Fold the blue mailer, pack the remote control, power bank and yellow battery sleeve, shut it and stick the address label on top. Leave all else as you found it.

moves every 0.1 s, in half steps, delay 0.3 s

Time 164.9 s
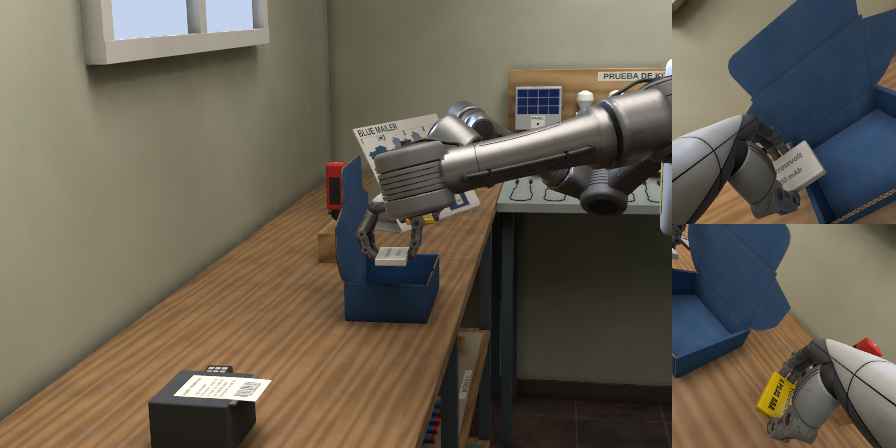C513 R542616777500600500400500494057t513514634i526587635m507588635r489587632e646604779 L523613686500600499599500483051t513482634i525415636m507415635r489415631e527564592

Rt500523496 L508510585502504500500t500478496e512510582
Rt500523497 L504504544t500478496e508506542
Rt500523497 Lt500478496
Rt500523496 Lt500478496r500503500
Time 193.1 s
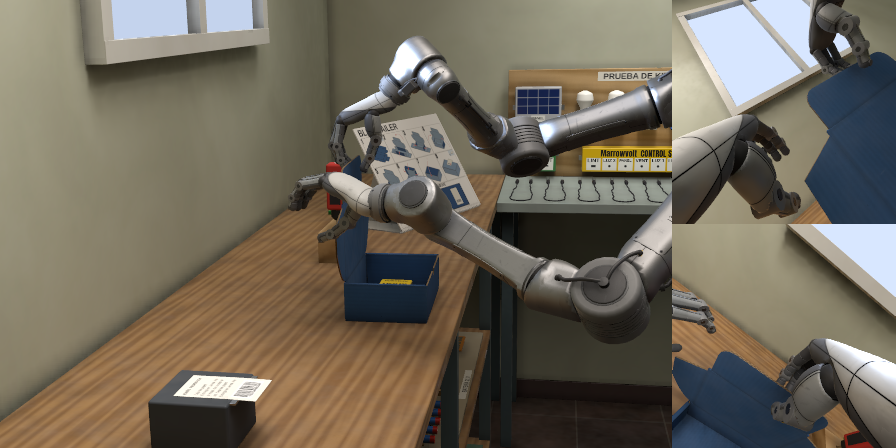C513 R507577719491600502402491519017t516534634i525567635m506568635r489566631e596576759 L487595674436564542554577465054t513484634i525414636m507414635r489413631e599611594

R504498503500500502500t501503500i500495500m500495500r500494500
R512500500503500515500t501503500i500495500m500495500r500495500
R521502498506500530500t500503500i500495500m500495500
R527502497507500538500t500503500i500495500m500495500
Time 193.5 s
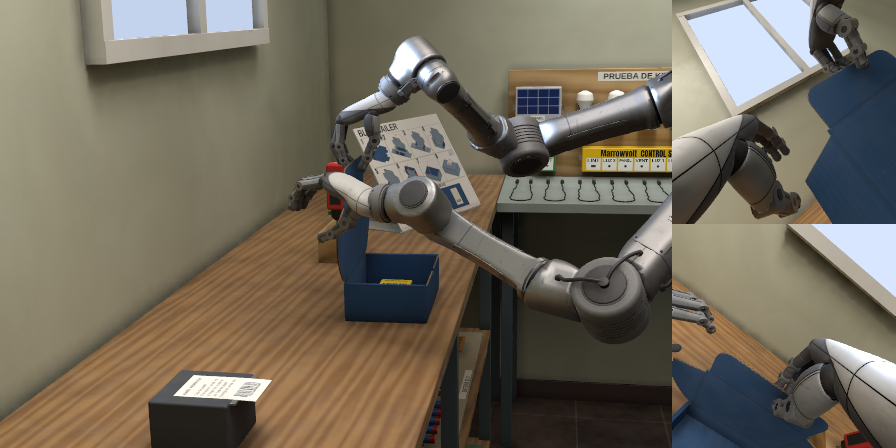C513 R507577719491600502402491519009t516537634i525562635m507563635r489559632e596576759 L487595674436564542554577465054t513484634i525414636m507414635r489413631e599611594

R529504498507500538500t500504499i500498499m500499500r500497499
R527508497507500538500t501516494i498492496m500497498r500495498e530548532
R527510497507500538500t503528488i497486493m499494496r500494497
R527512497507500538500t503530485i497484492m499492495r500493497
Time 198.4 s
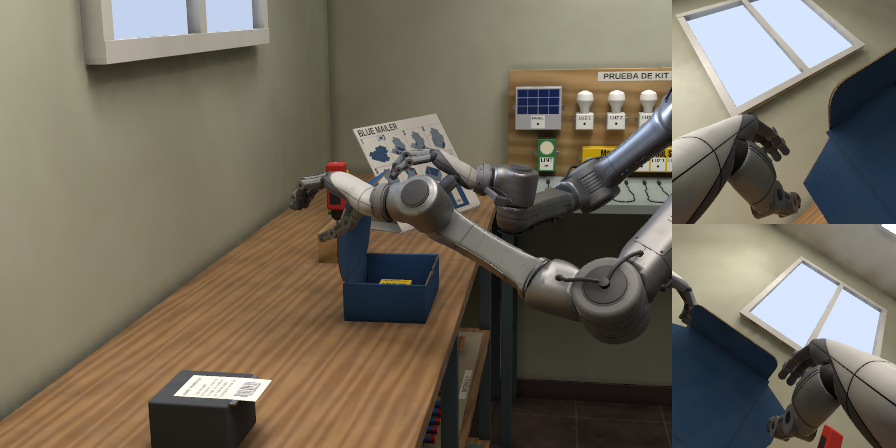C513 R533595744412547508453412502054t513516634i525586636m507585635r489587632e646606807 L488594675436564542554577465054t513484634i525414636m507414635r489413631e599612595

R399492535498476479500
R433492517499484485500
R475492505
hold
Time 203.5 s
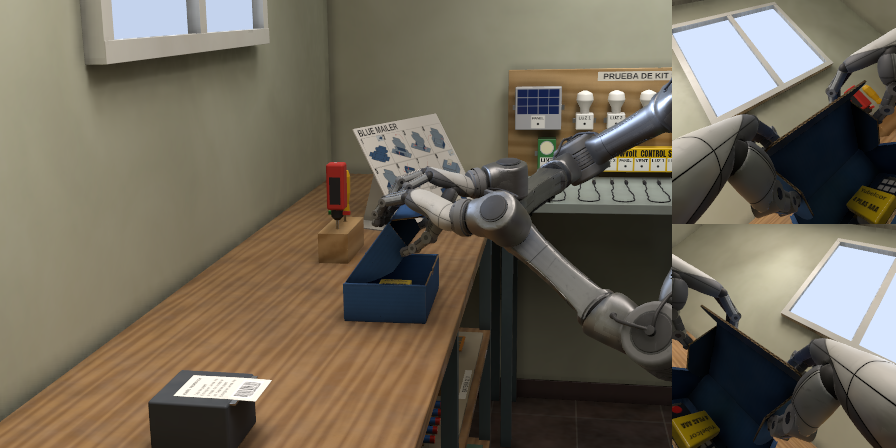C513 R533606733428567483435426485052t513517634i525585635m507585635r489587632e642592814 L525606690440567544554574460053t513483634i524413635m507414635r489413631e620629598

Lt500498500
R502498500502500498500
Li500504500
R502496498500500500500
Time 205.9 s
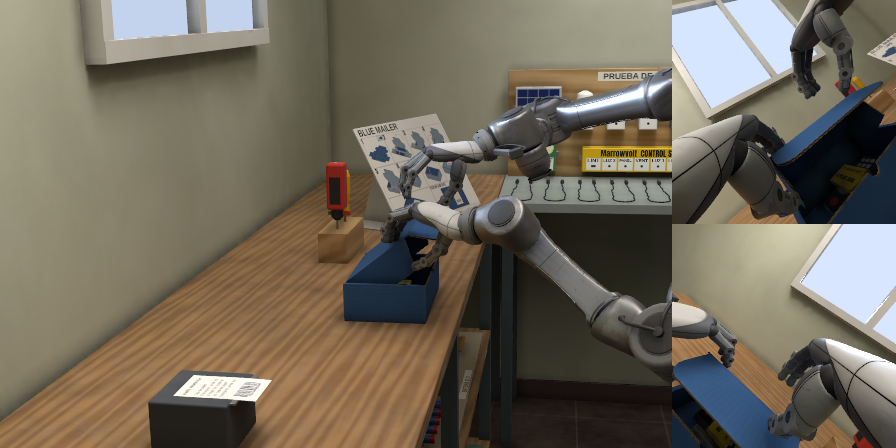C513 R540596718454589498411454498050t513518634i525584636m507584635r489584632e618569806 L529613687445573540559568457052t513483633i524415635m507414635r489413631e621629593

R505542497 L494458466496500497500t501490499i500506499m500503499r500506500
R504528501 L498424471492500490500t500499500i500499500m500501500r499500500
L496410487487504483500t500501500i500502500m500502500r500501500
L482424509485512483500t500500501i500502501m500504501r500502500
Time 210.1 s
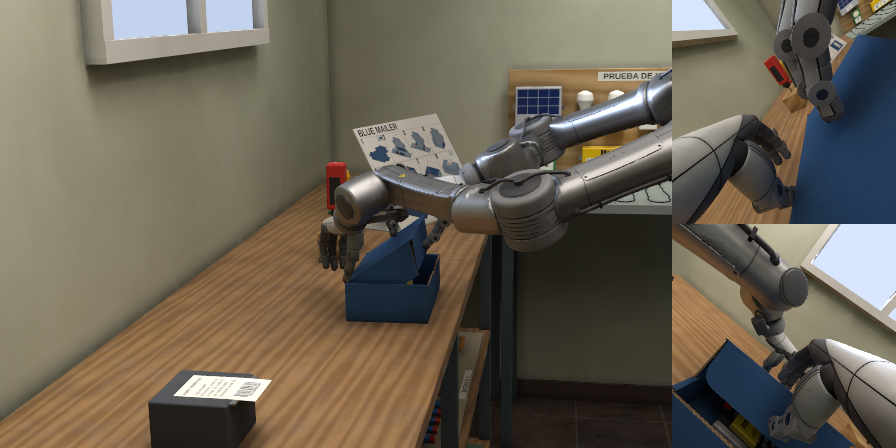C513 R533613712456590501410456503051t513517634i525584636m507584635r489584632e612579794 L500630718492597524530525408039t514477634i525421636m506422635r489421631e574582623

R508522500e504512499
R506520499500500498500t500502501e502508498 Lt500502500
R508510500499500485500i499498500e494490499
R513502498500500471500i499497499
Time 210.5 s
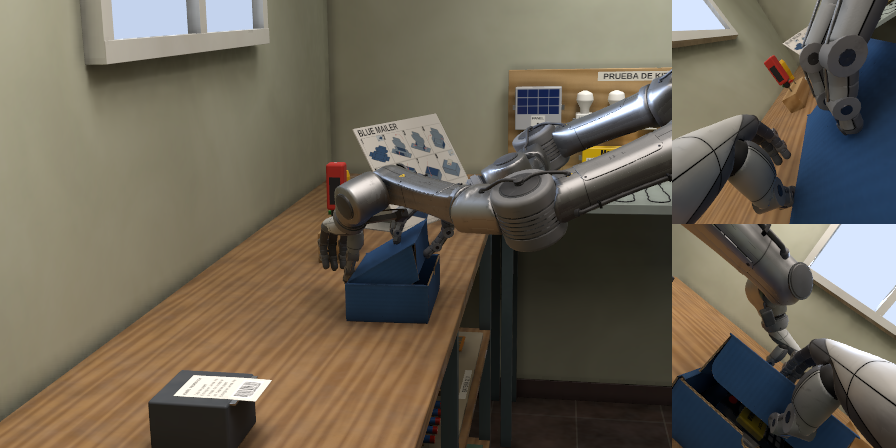C513 R535617712452588501412452503049t514520634i525585636m507584635r489584632e614584793 L500630719492597524530525408039t514477634i525421636m506422635r489421631e574582623

R515496499500500461500m500498499
R515496499500500459500t501505499i500496499m500496499
R515498497500500459500t501506499i500495500m500494499
R515500497500498461500e479460492 Lt500499500
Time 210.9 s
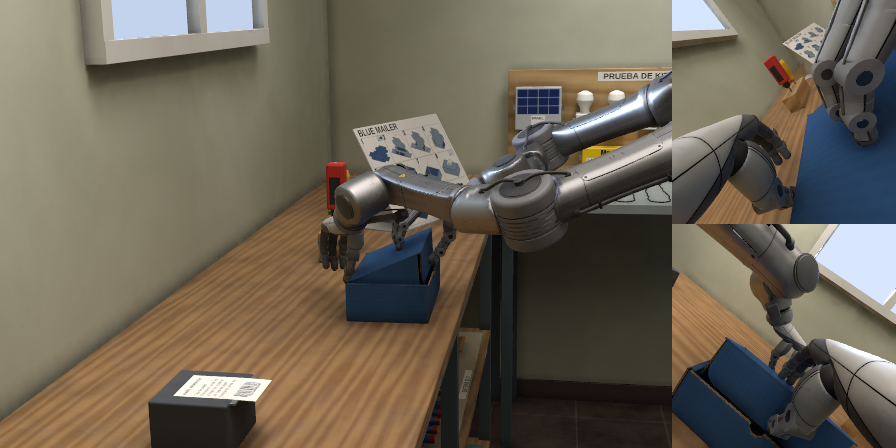C513 R536619712457590501410457503053t513517635i525586636m507586636r489584632e613582793 L500630719492597524530525408039t514477634i525421636m506422635r489421631e574582623

R513502496500498461500t500501499m500494499e478462488
R511506496500500461500t500499499i500497500e479468484
R509512496498500459500t499496500m500497500e480474480
R507516495500500461500m500501501
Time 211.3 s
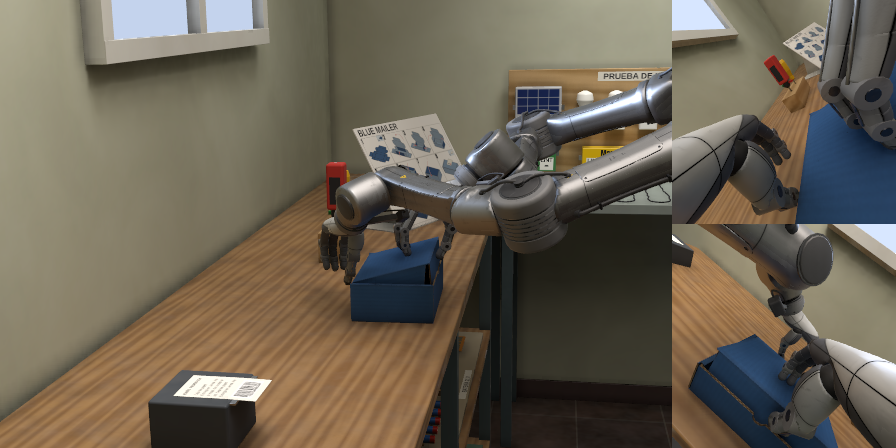C513 R540620712487599500401487503047t514521634i525583635m507585635r489584632e609574792 L500630719492597524530526408041t514478634i525421636m506422635r489421631e574583623

R507518497499500473500m500503501
R505516497498500487500i500499500
R504512501
Ri500501500
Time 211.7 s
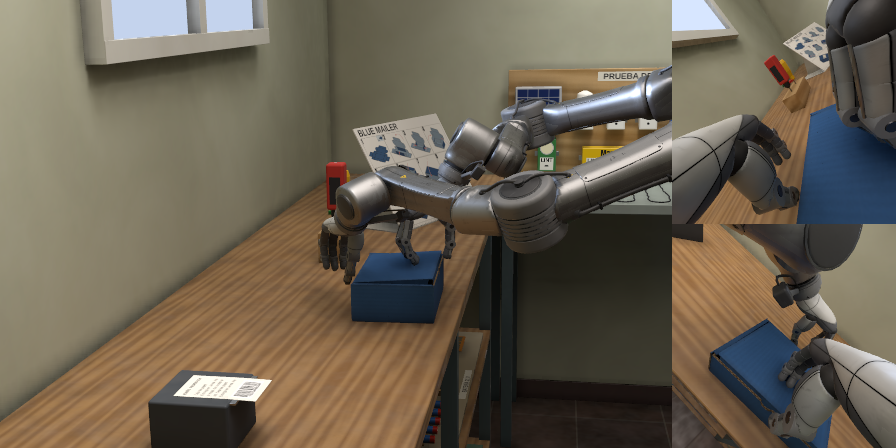C513 R543622711515599500401515503046t513519634i525582635m507581635r489584632e605568789 L500630719492597524530526408040t514478634i525421636m506422635r489421631e574583623

Ri500502500m500502500
hold
Ri501503501
Rm500502501
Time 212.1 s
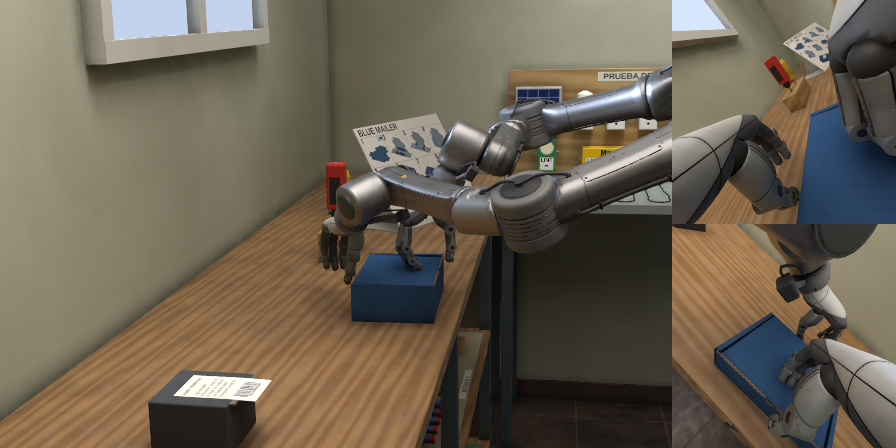C513 R543624711520598499402520502047t513518634i525581635m506583635r489584632e605569788 L500630719492597524530526408040t514478634i525421636m506422635r489421631e574583623

Ri501504501
L502498500
Ri501505501
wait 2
Ri501506500 L502496500
Le509522518
Ri501507500 Le517540528
Le522546535
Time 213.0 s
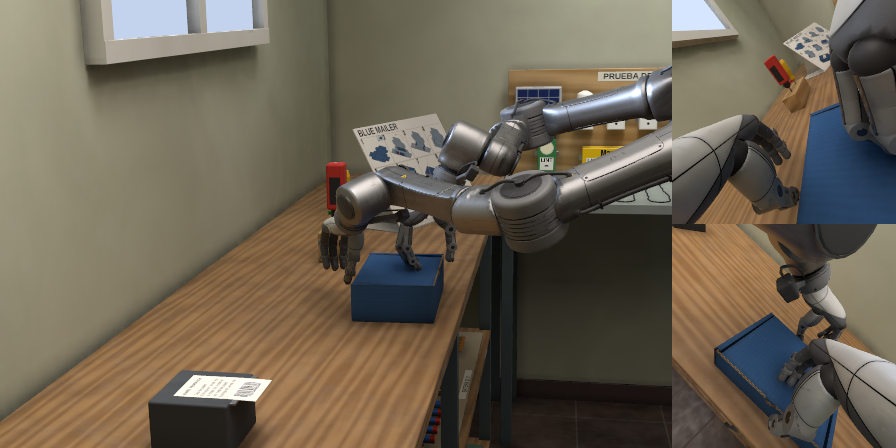C513 R543624711520598499402520503048t513518634i525581636m506584635r489584632e605569788 L500630719492597524530526408040t514478634i525421636m506422635r489421631e574583623

R502504500500500498500i500507501 Le521538537
hold
Ri500507501 Le507512518
hold
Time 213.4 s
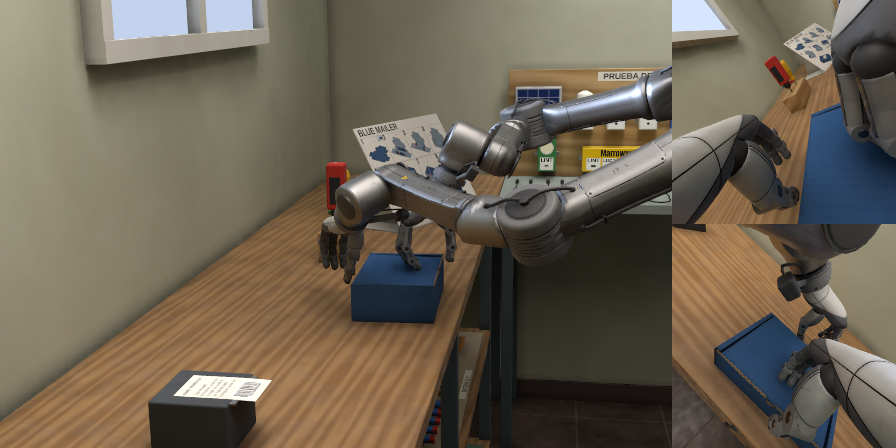C513 R543624711520598499402520502049t513518634i525582635m506584635r489584632e605569788 L500629719492597525530526408040t514477634i525421636m506422635r489421631e577589626

hold
Ri501508500
Rm501501501
R508488502501500504500 L492484500
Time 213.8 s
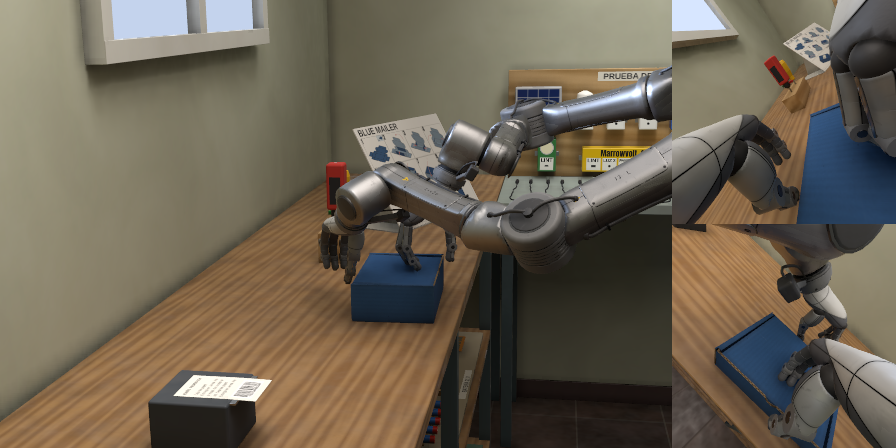C513 R543624711520598499402520502049t513518634i525583635m506584635r489584632e604569788 L500630719492597524530526408040t514477634i525421636m506422635r489421631e579593629

R514466503502496511500t500501500i500505501m500500501r500499500 L479464504t500499500i500501500m500501500
R506454520500484510500t501504500i500493500m500495499r500495500 L477444502t501496500i500505500m500504500r500504500
R491456543501466506500t501507500i499489500m500492499r500492500 L489436496i500503500m500501500r500505500
R477466567500450502500t502510500i500489499m500489499r500490500 L495448464503494505500t500499500i500501500m500501500r500501500
R466472577500442500500t502510500i500490500m500489500 L496470426507486507500t500498500i500502500m500502500r500501500
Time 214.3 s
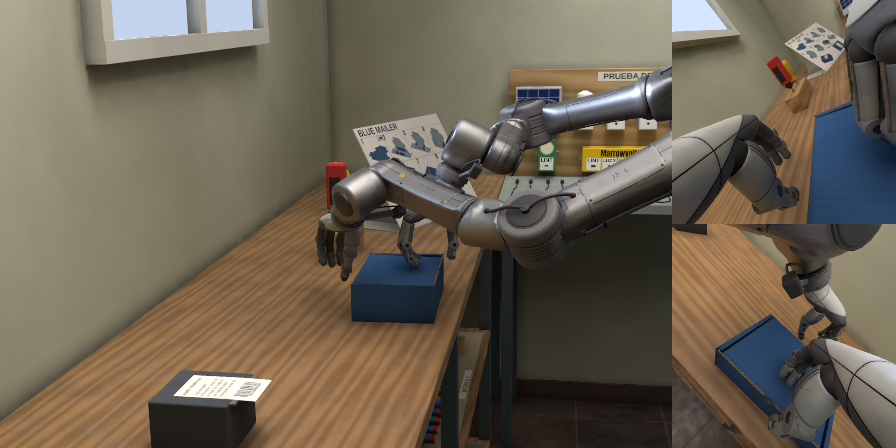C513 R544622711518598499402518502053t513518634i526589635m507585636r489584632e605568789 L499628719492597524530526408040t514477634i525421636m506422635r489421631e577590631

R461476582500440498500t501508500i500490500m500495500r500494500 L495488393509482508500t500495499i500504499r500501500
R460476580500440498500t500502500i500495500m500495500r500495500 L495492381510480510500t500500499i500501500m500501500r500501500
R461476582500438498500t500502500i500495500 L495494379510480510500t500500501r500501500
R463476582500438498500t500503499i500498499 L497496381510480510500t500501501i500499501m500501500
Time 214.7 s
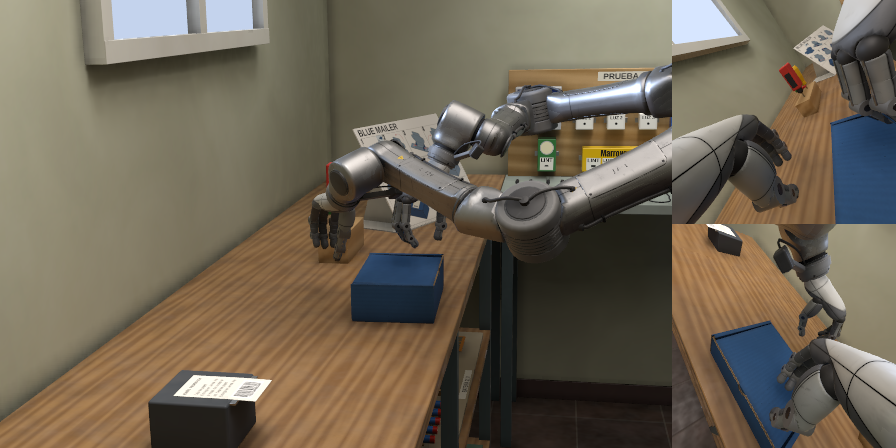C513 R540614723514599505405515471031t515528634i525576635m507573635r489574632e611561800 L495617713488596526534528410034t514474634i525425636m506424635r489424631e577589624

R461474586502438498500t500499500i500499500 L497496383508480510500m500501500
R461476582502438498500t500501500i500499500 L495496383508480510500i500501500
R474484558500454500500t500504499i499497499m500498499 L495496383509480508500
R491492525t500499500i499500500m500501500 L495496383511480508500
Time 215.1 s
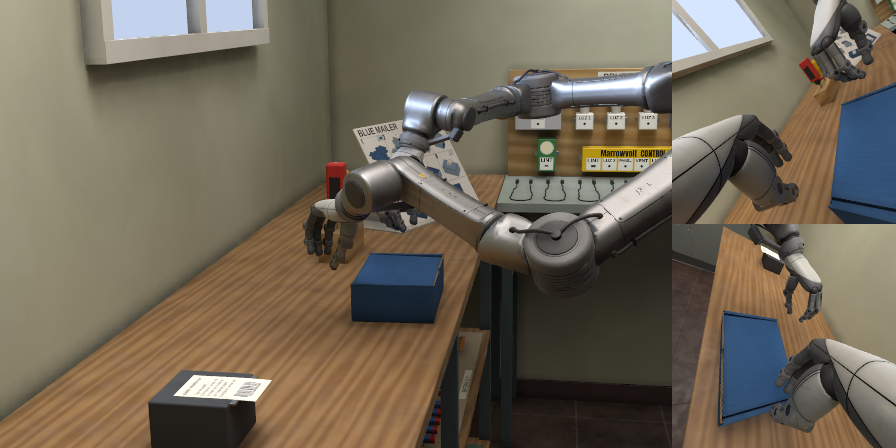C513 R532610740512599511426516434021t516532634i525569635m507569635r489569632e614553805 L493615689477593530543537418031t515473635i525426636m506425635r489425631e584597604

Rt500499500i499500500m499500500 L496494385510480510500
R504496501502500500500t500504499i500498500m500499500 L498494385508480510500
Rt501510498i500494499m500497499 L498494385508480510500
Rt501510498 L496496387508480510500
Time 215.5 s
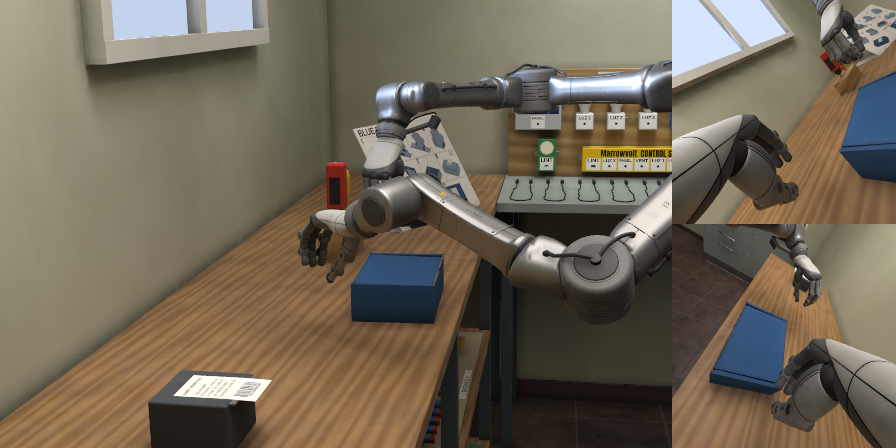C513 R526607752509599514450516415017t516534633i525567635m507567635r489569632e612551803 L492615668469590531551544426030t515473635i525427636m506426635r489425631e594602588

Rt499496502i501503501m500502501 L494496387508480510500
Rm500503501 L494496387508480510500
L496494385508480510500
L496494387508480510500
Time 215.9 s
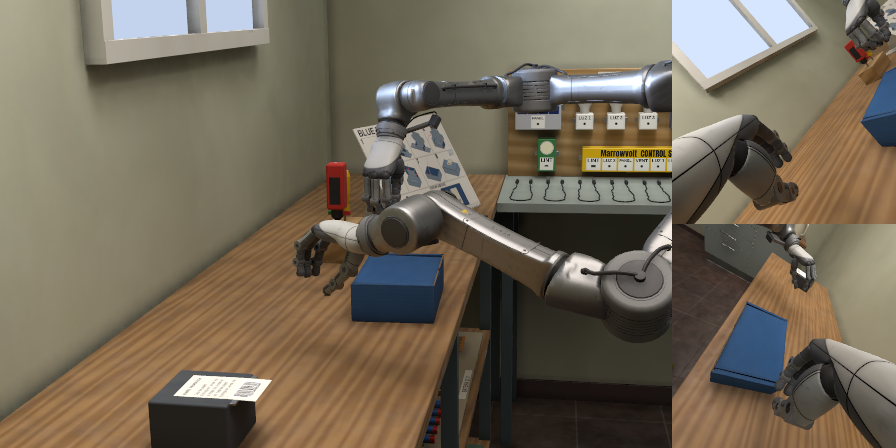C513 R526606752509599514450517415008t517540632i524563634m507566634r489569632e612551803 L490613641456584532558554439030t515473635i525427636m506426635r489425631e604605576

Rt500499500 L496494387508480512500
L496494387508480512500
L496494387508480510500e527498479
L495494389508480510500
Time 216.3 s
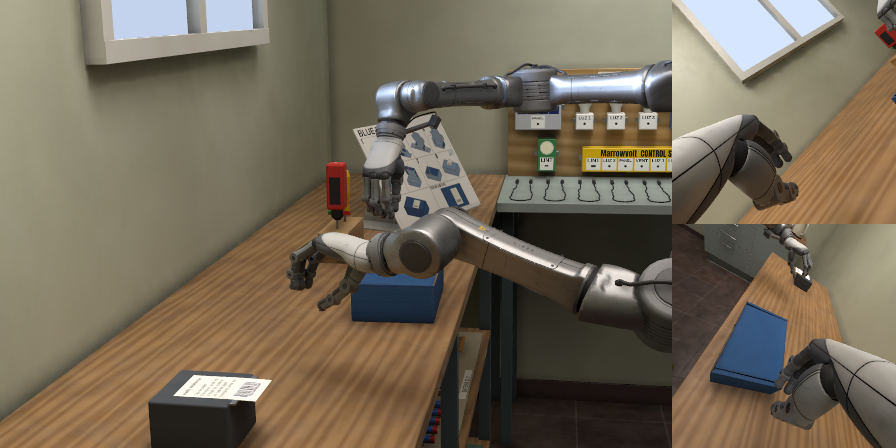C513 R526607752509599515450517415019t516533635i525568636m507569635r489569632e612551803 L488612618446579530562561451030t515473635i525427636m506426635r489425631e613605567

L496494387508480510500
L494492387508480510500
L493492389508480510500
L495494389508478512500
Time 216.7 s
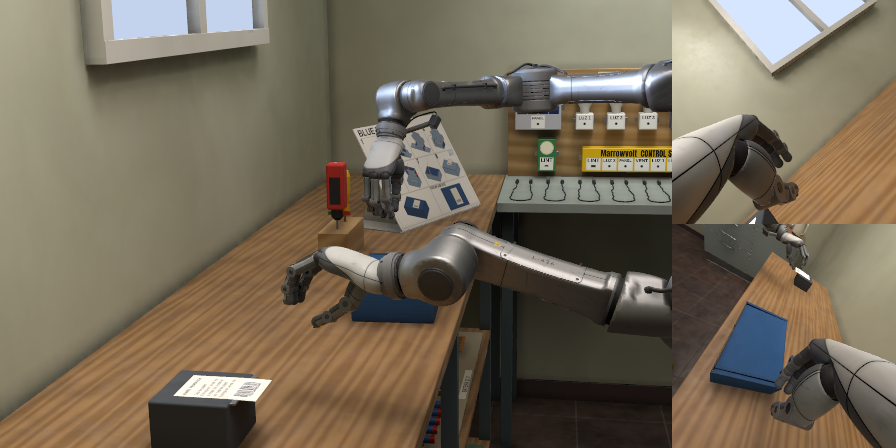C513 R526606752509599515450517415019t516533634i525568636m507569635r489569632e612551803 L486611594437573527563568463030t515473635i525427636m506426635r489425631e620605561

L496494387508478512500
L495494389508480510500
L497492422507486507500
L501496465
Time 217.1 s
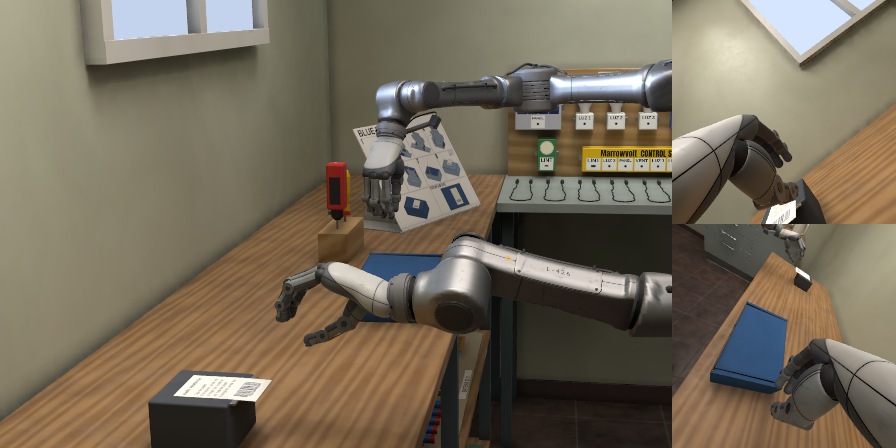C513 R526607752509599515450517415019t516533634i525568636m507569635r489569632e612551803 L484610570428566522562575477030t515473635i525427636m506426635r489425631e623602557

hold
hold
hold
hold
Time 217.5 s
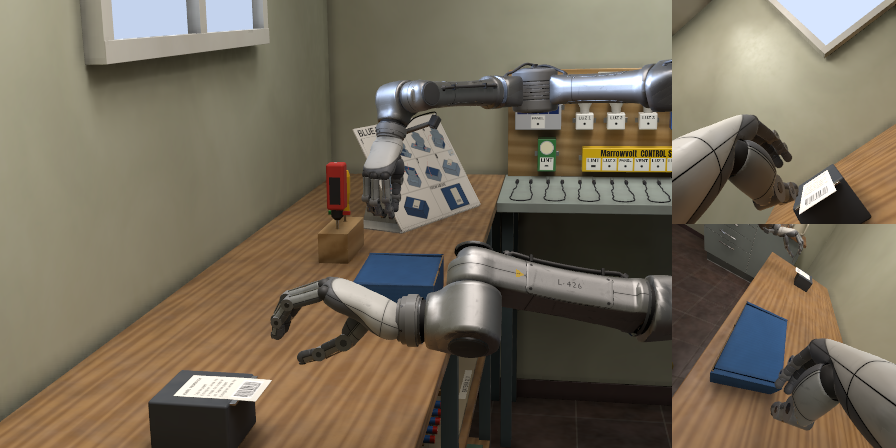C513 R526607752509599515450517415019t516533634i525568636m507569635r489569632e612551803 L483609554423561518560579487030t515473635i525427636m506426635r489425631e623601556

hold
R505498503 L503496505
hold
hold
hold
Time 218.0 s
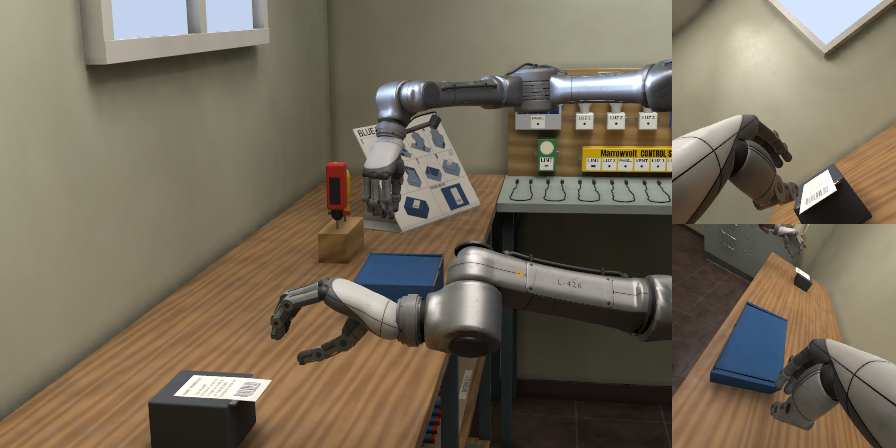C513 R526607752509599515450517415019t516533634i525568636m507569635r489569632e612551803 L483609554423561517560579487030t515473635i525427636m506426635r489425631e623601556

L502500502
L495524505
L490552508500498500500
R502498502 L486570511
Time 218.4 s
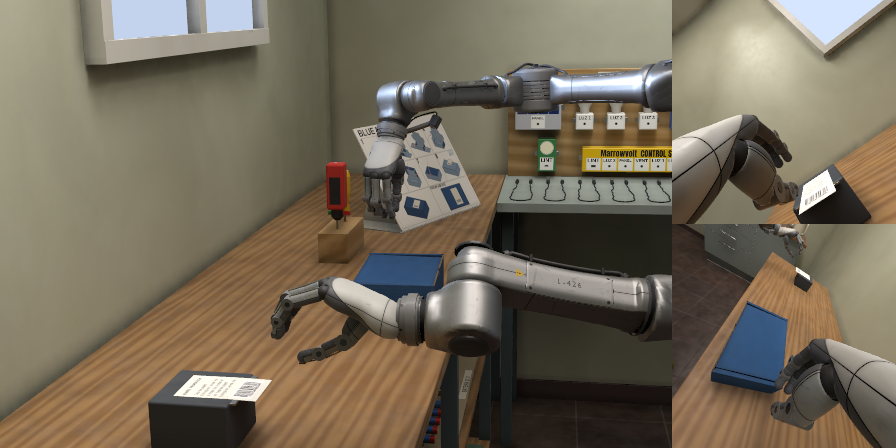C513 R526607752509599515450517415019t516533634i525568636m507569635r489569632e612551803 L483609554423561517560579487030t515473635i525427636m506426635r489425631e623601556

L484568511
L475550511
L467528512t501497500i500503500m500502500r500502500
L461510513t501494500i500506500m500505500r500505500
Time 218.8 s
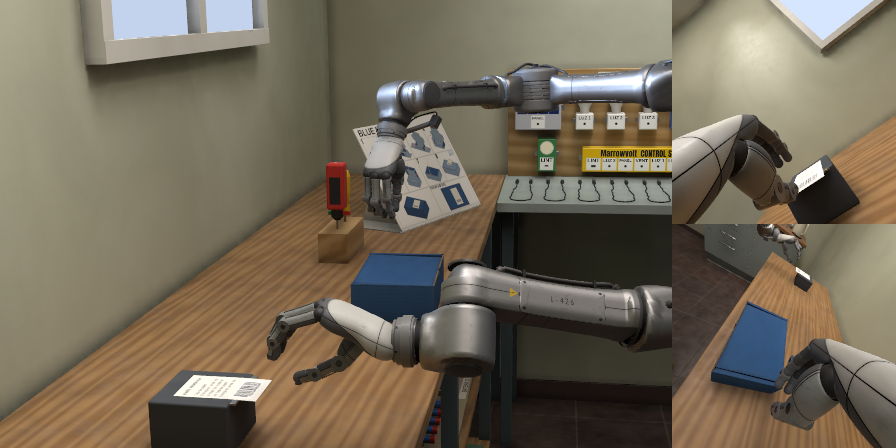C513 R526607752509599515450517415019t516533634i525568636m507569635r489569632e612551803 L481618555423561517560579487030t515473635i525427636m506426635r489425631e620606562

L461502513i500506500m500505500
L469498510t501495500i500506500m500505500r500505500
L480494506t501495500i500506500m500505500r500505500
L493496503t501495500i500506500m500505500r500505500
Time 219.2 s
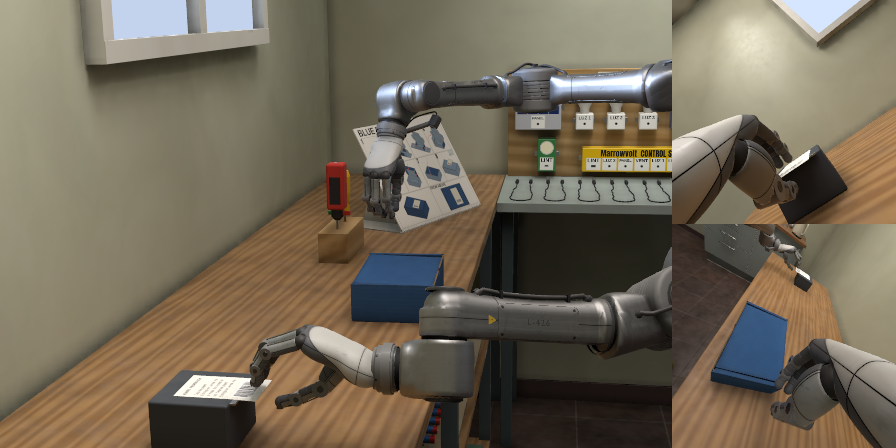C513 R526606752509599515450517415019t516533634i525568636m507569635r489569632e612551803 L474626557423561517560579487025t515470635i525429636m506428635r489427631e610606571

Lt501495500i500507500m500505500r500505500
Lt501495500i500507500m500505500r500505500
Lt501495500i500502499m500505500r500505500
Lt501494500m500505500r500505500
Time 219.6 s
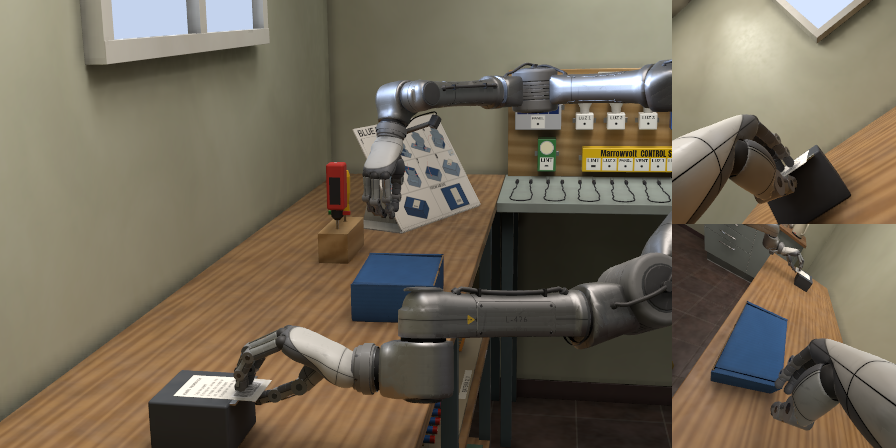C513 R526606752509599515450517415019t516533634i525568636m507569635r489569632e612551803 L469627558423561517560579487011t516463635i525437636m506435636r489434631e604603574

Lt501496499i499506498m500501499r500506500
Lt501491497i499509498m500503498r500507500
hold
Lt501491497r500502499
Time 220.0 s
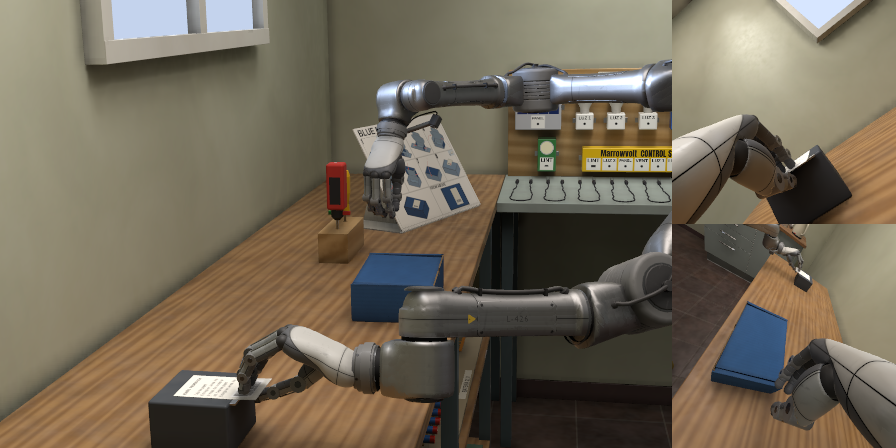C513 R526606752509599515450517415019t516533634i525568636m507569635r489569632e612551803 L469626558423561517560579487006t516461635i525439636m506439636r489439631e604603574

Lt501492497r500503499
Lt500492497
Lt500492497i498507497m500502499r500503499
L504500503t500491497i498508497
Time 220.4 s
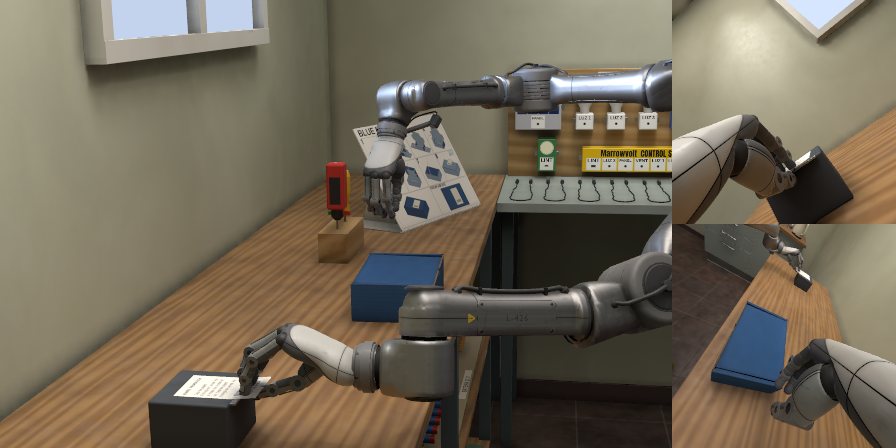C513 R526606752509599515450517415019t516533634i525568636m507569635r489569632e612551803 L469626558423561517560579487002t517459635i526442636m506440635r489444632e604603574

L504488503t500490497r500504498
L505476503t500489496i498509497m500502499
L510462502t500489496
L512448500t500489496i498508497m500502499
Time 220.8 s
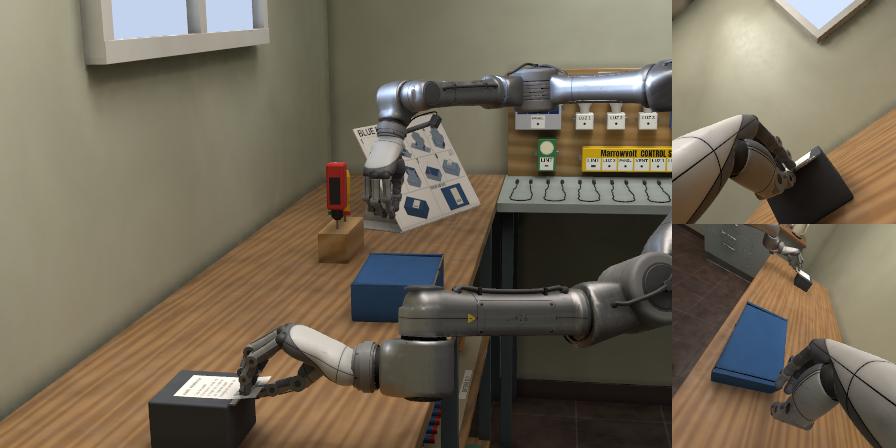C513 R526606752509599515450517415019t516533634i525568636m507569635r489569632e612551803 L469626558423561517560579487001t517458634i525442636m507441635r489444632e604603574

L516440499t500490497i499508497
L515436499t499491497e518480463
L516436499t499491497i499507497m500503499
L518432500t499491496
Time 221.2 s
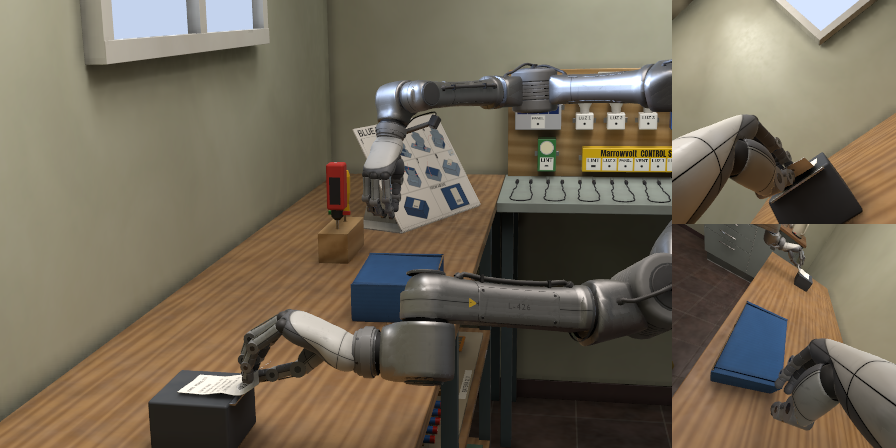C513 R526606752509599515450517415019t516533634i525568636m507569635r489569632e612551803 L470620558423562517560579487000t518456633i524444635m507442634r489448630e607603570

L521428498t499491496m499504498
L522428500t499491497
L516452501t499491497
L507478504t498491497
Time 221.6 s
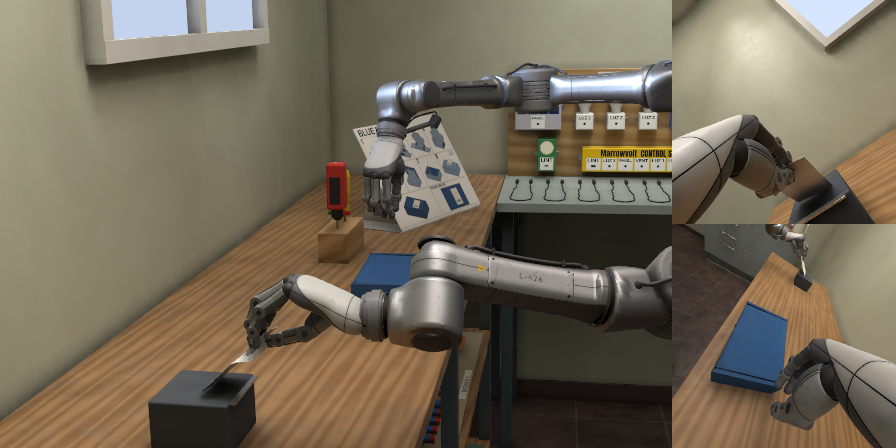C513 R526606752509599515450517415019t516533634i525568636m507569635r489569632e612551803 L473607557423562517560579487000t518456633i525444635m507441635r489448630e612598562

Lt498491497
Lt498491497
R502500498 L506498509t498491497i499506498
R498510479 L518498544t498491497
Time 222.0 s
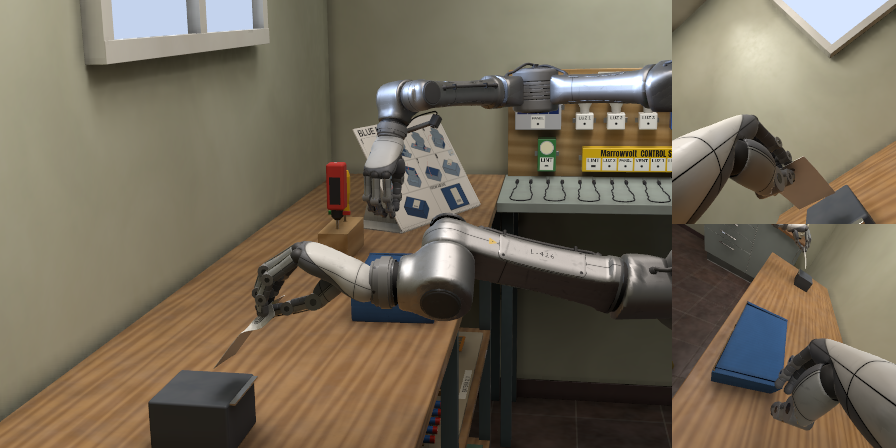C513 R526606752509599515450517415019t516533634i525568636m507569635r489569632e612551803 L475598557423562517560579487000t518456633i525445635m506442634r489448630e615595557

R492522460e476508469 L530500583t498491497m500504498
R486528448 L538500607t498491497
R485526450 L538500609500498500500t497491497
R494518468 L538500607t497491497
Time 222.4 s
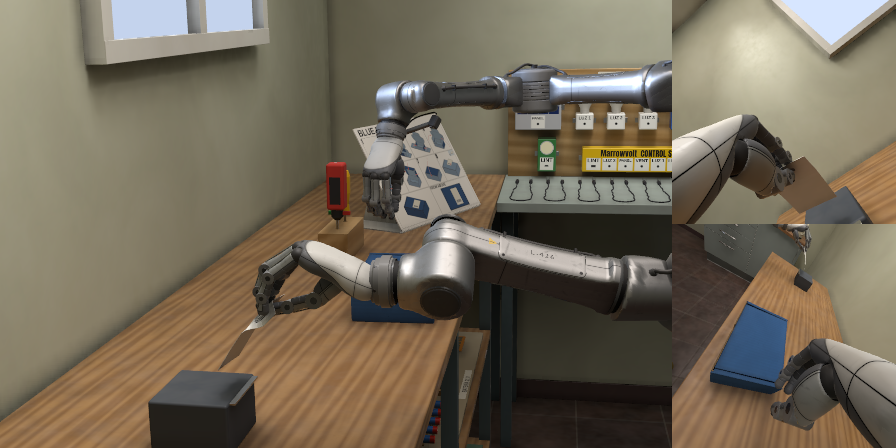C513 R525607751509599515450517415019t516533634i525568636m507569635r489569632e611552802 L476598560423562517560579487000t518456633i525444635m506442634r489448630e616597557

R500506488 L540500608t497491497r500499500
L540498608t497491497m500505498
L538498607t497491497
L536500607500500502500t497491497
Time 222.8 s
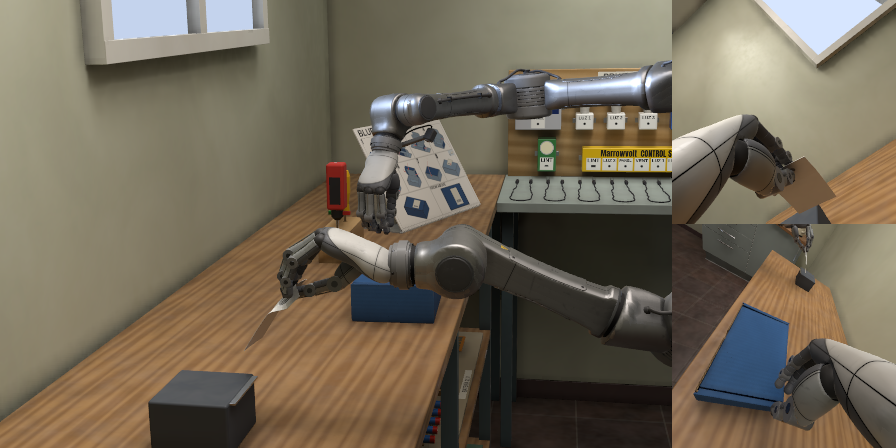C513 R522613741509598515450517415019t516533634i525568636m507569635r489569632e607554796 L483598581423562516561578487000t518456633i526444636m506442634r489448630e620616573

L536502607t497491497e507548601
L538500607500500500500t497491497e508542604
L538498607t497491497e509534600
L538498605t496491497m500505497e513526590
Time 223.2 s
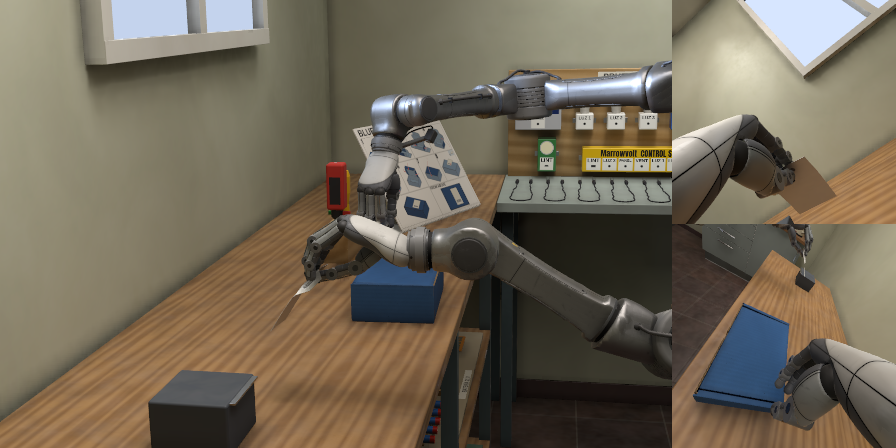C513 R523613741509599515450517415019t516533634i525568636m507569635r489569632e607554796 L491599602423562516560579487000t518456633i526444636m506442634r489447630e622627590

L536502605500500500500t496491497e517520567
L536502605t496491497e519512540
L537502603t496491497e515508525
L537500603502500500500t496491497e512508521
